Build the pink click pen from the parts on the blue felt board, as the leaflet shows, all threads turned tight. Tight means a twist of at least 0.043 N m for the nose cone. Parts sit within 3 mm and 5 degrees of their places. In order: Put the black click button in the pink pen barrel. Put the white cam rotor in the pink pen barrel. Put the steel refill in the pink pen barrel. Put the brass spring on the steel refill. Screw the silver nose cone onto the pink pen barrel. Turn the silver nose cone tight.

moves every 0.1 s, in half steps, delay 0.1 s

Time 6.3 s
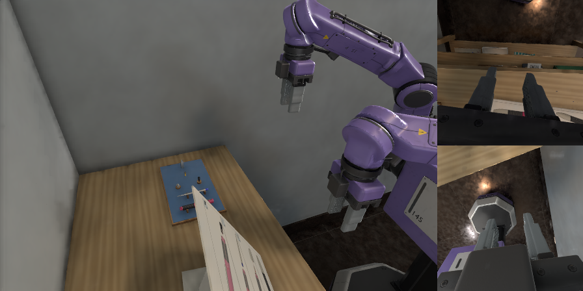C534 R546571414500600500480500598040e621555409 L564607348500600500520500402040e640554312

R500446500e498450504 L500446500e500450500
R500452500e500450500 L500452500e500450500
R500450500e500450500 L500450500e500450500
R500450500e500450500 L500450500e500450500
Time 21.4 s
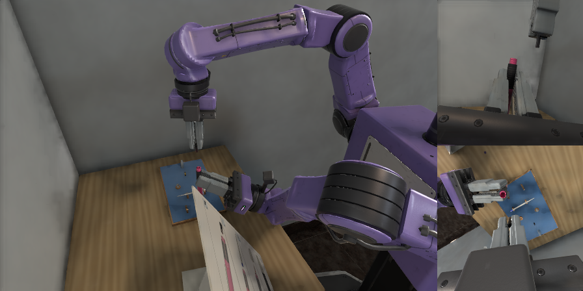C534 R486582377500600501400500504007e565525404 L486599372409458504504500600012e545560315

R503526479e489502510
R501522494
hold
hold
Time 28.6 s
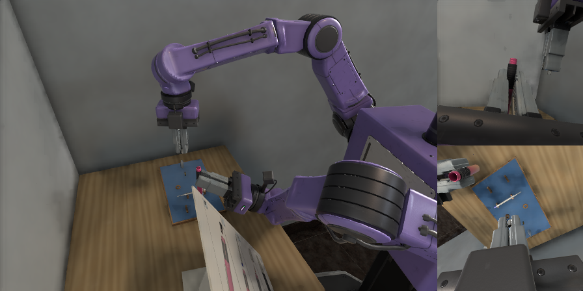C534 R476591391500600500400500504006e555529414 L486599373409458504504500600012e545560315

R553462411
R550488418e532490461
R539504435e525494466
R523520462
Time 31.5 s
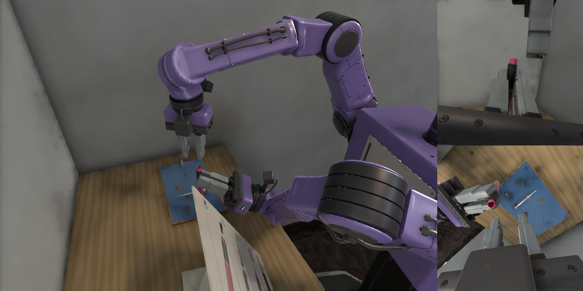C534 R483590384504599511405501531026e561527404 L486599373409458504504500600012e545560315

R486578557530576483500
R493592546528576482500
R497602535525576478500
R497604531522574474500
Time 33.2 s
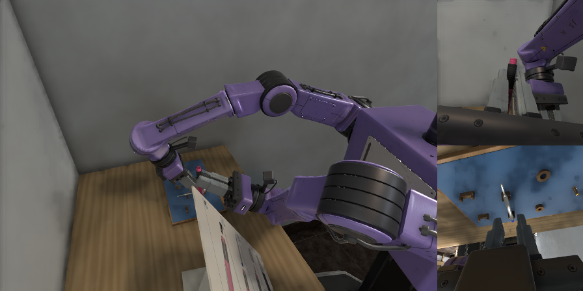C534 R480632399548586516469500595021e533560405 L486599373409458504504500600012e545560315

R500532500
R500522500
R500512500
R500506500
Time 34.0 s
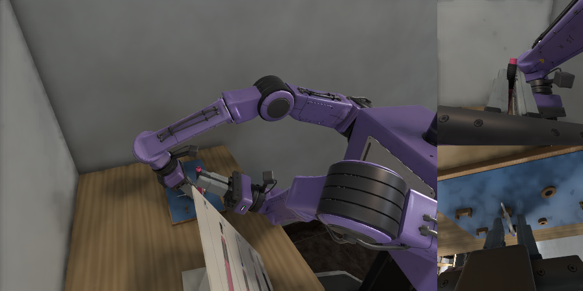C534 R480638400548587516468500595020e532563404 L486599373409458504504500600012e545560315

hold
hold
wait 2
R500488500
R500478500
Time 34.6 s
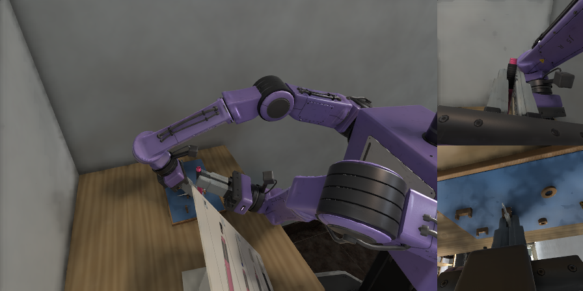C534 R480638400548586516468500595004e532563404 L486599373409458504504500600012e545560315

R500466500
R502458500500498502500
R500440498497494507500
R499424494494486515500
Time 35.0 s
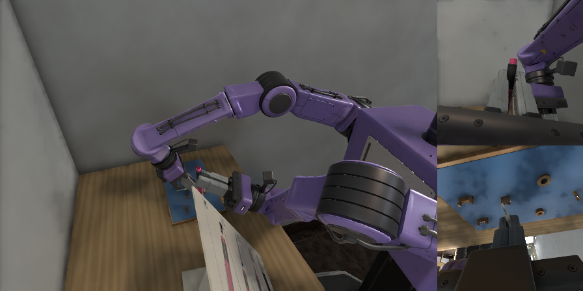C534 R480630400546587516467500594004e534558405 L486599373409458504504500600012e545560315

R497416490486474530500
R496416486478462544500
R493418483472454553500e601380499
R493416481466452554500e603392515
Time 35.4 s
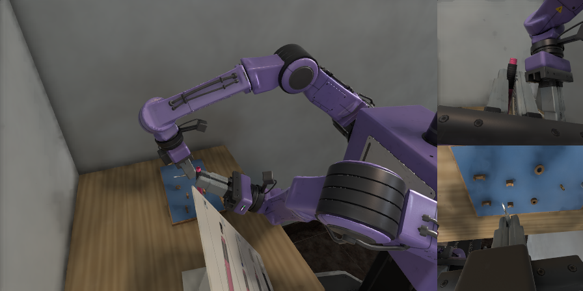C534 R479617398526596513452501588004e542544404 L486599373409458504504500600012e545560315

R495416479461452550500
R496414474457452547500
R498412472454452543500
R500410472450452542500
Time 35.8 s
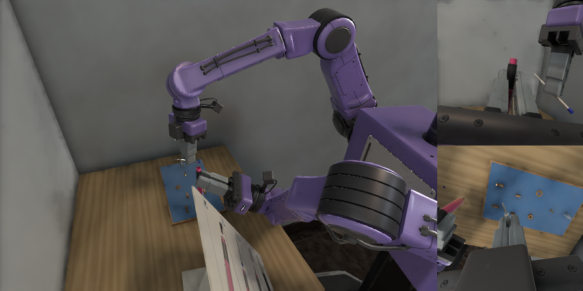C534 R478600393490599488425500566004e563524413 L486599373409458504504500600012e545560315

R501412469447452536500
R505416467444452533500
R510422462441452527500
R517430455439452523500
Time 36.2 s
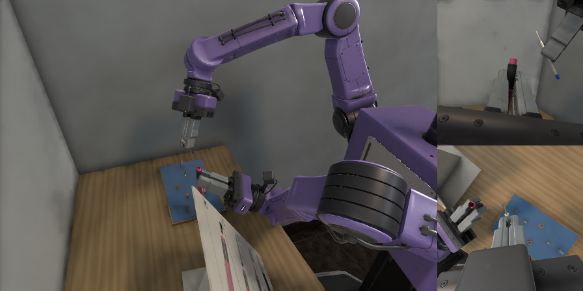C534 R479585387479585451409500541004e570521435 L486599373409458504504500600012e545560315

R528446441438452517500
R534462432439452513500
R535482438447460508500
R527496451458468504500
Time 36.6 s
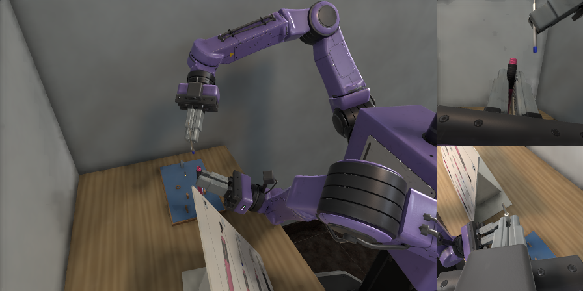C534 R484577377488562423401500515004e567527450 L486599373409458504504500600012e545560315

R518514471474482502500e474534526
R510524484
R505522495
R502512498
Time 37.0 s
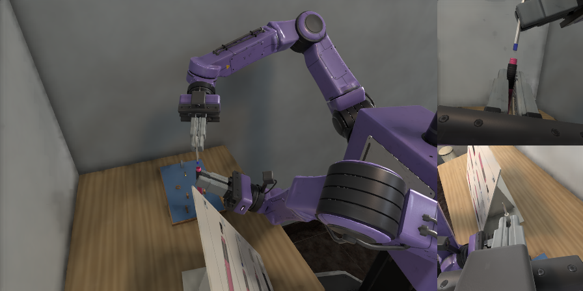C534 R487579372496550413400500505004e562534457 L486599373409458504504500600012e545560315

hold
hold
hold
R500510500502500500500
R500518502
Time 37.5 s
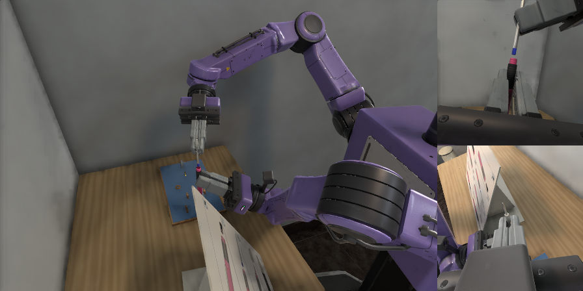C534 R487580372496550413400500505004e562534457 L486599373409458504504500600012e545560315

R500528502
R500530502
R500532500
R500530500502500500500
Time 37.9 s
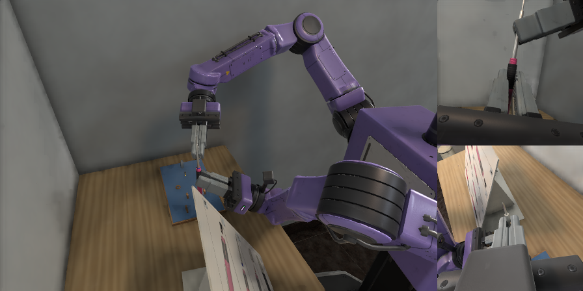C534 R487585372496550414400500505004e560536458 L486599373409458504504500600012e545560315

R500520500
hold
hold
R502500500
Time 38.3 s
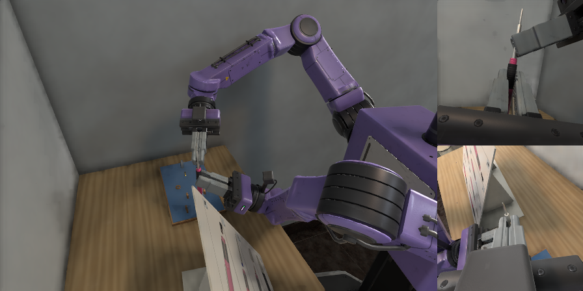C534 R487588372496551414400500505004e560536458 L486599373409458504504500600012e545560315

hold
R500500500500500500513
hold
hold
hold
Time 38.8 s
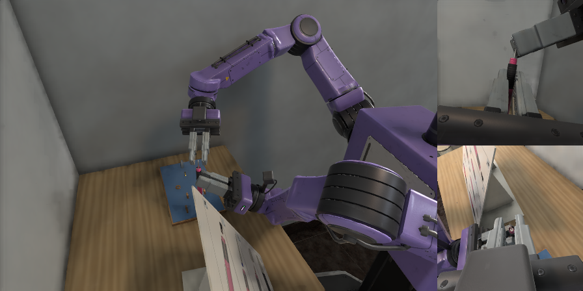C534 R487588372496551414400500505017e560536458 L486599373409458504504500600012e545560315

R500496500500500500507
R500476500
R499456504502500500500
R487452536516500500500
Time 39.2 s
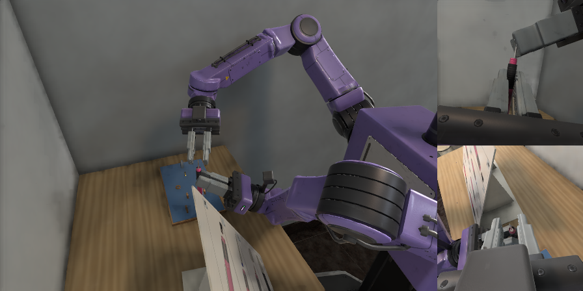C534 R487587372496551414400501505024e560536458 L486599373409458504504500600012e545560315

R475468573532500499500
R463502603546500499500
R458536613554500498500e491480455
R462570609558500497500
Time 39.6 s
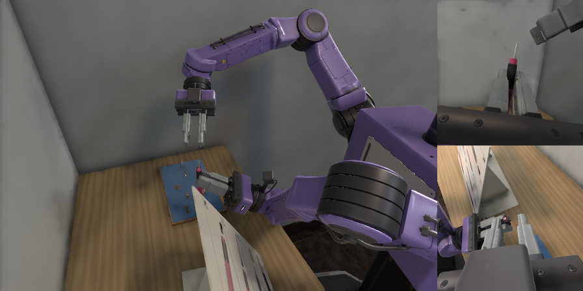C534 R482582385496567426400500505024e562532452 L486599373409458504504500600012e545560315

R467592600560500497500
R471606591560500497500
R473612587560500497500
R472612585558498497500
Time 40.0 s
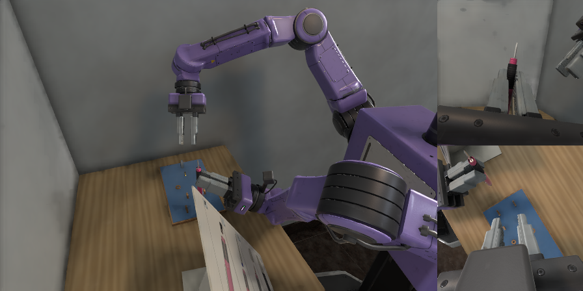C534 R477596401498587451400500505024e558531445 L486599373409458504504500600012e545560315

R474612583559498499500
R476610581557500500500
R479608572555500500500
R483592551536500501500
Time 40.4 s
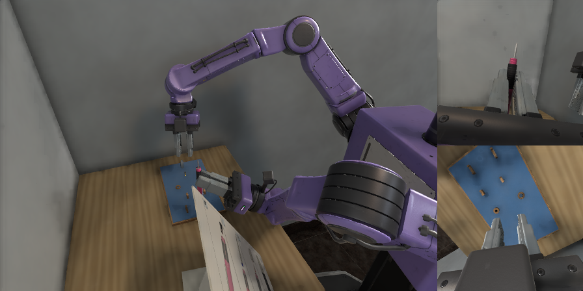C534 R471618418500599488400501505024e549535432 L486599373409458504504500600012e545560315

R490572530
R498542512506500501500
hold
hold
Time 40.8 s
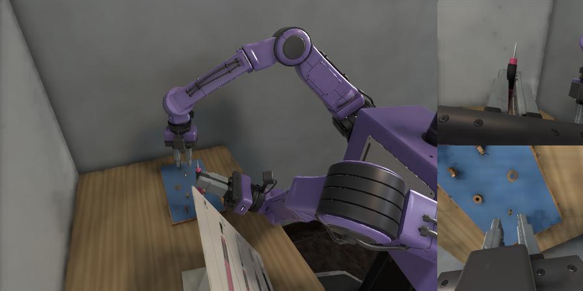C534 R470630423500600500400500504024e545538430 L486599373409458504504500600012e545560315

R500500498
hold
R500502500500500500496
R500512500
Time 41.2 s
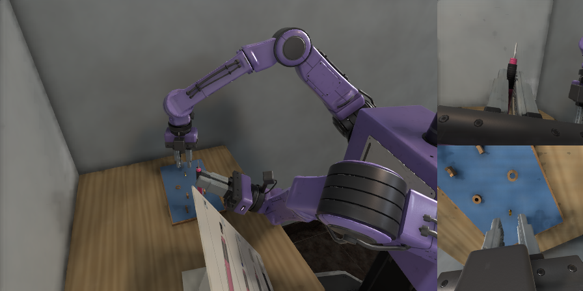C534 R470630423500600500400500504024e545538430 L486599373409458504504500600012e545560315

R500526500
R500536500
R500538500
R500530500
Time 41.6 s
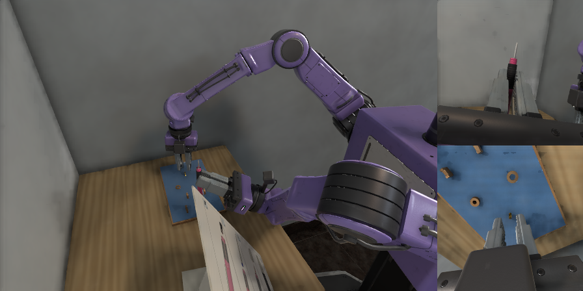C534 R470635423500600500400500504020e543540430 L486599373409458504504500600012e545560315

R500522500
R500514500
hold
hold
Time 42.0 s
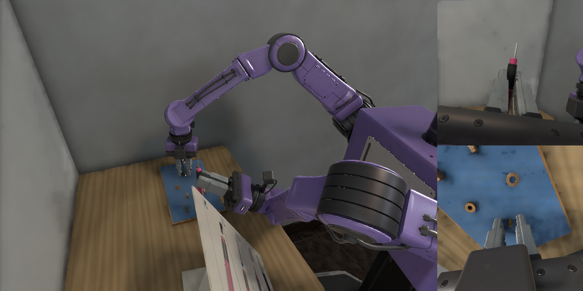C534 R470639423500600500400500504020e542541429 L486599373409458504504500600012e545560315

hold
R500500500500500500480
hold
hold
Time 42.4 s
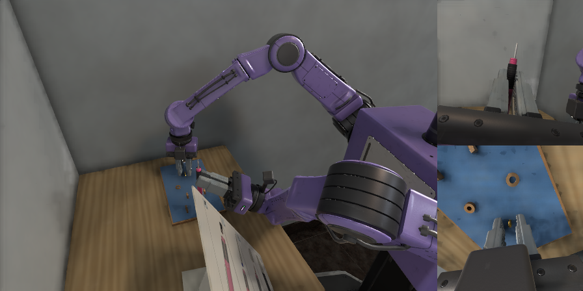C534 R470639423500600500400500504009e542541429 L486599373409458504504500600012e545560315

hold
hold
hold
R500490500
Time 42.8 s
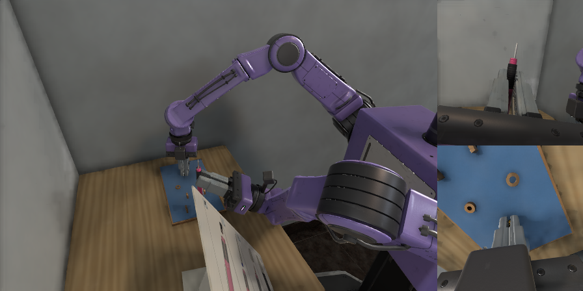C534 R470639423500600500400500504003e542541429 L486599373409458504504500600012e545560315

R500480500
R500468500
R502458498
R505438491
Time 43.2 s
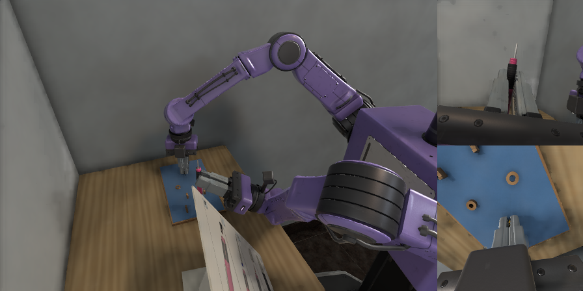C534 R470636424500600500400500504003e543540430 L486599373409458504504500600012e545560315

R507418481e528468486
R512406462
R518400445
R522400434
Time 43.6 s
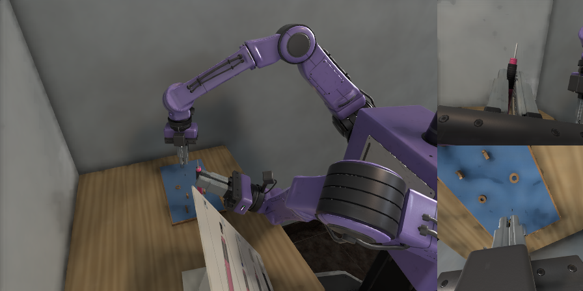C534 R471623420500600500400500504003e548535428 L486599373409458504504500600012e545560315

R522400434
R522402434
R522402432
R524402430
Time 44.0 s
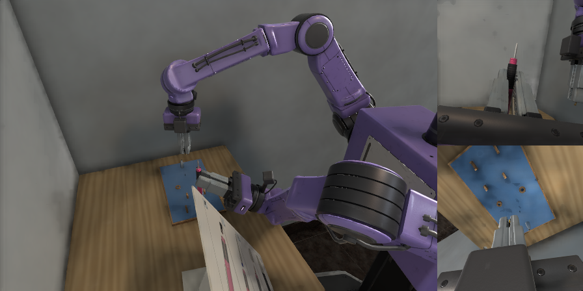C534 R474604409499600500400499504003e555529423 L486599373409458504504500600012e545560315

R523402428500500498500
R527410423
R528420417
R532444406
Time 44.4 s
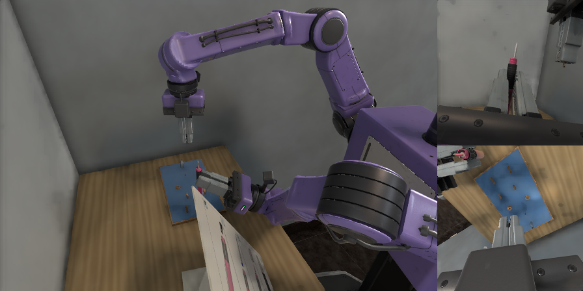C534 R479585394500600500400500504003e560525416 L486599373409458504504500600012e545560315

R533466400
R531490410
R523506428
R516520457
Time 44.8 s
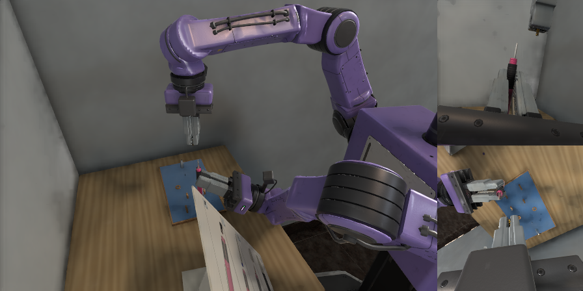C534 R485579377500600501400500505003e562525408 L486599372409458504504500600012e545560315

R507528481
hold
R500510498
hold
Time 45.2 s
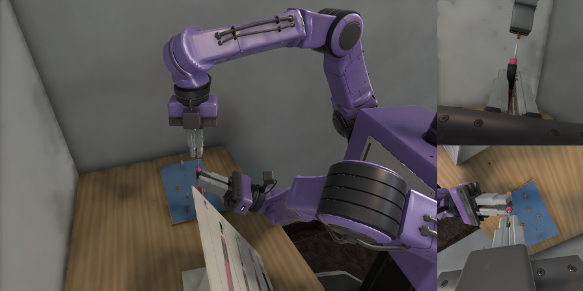C534 R486583373500600500400500504003e563525407 L486599373409458504504500600012e545560315

hold
hold
R502502502
R504506501
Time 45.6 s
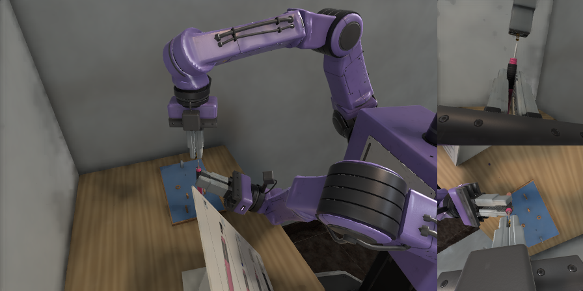C534 R486583373500600500400500504003e563525407 L486599373409458504504500600012e545560315

R504508501
R502510500
R500514500
R500520500
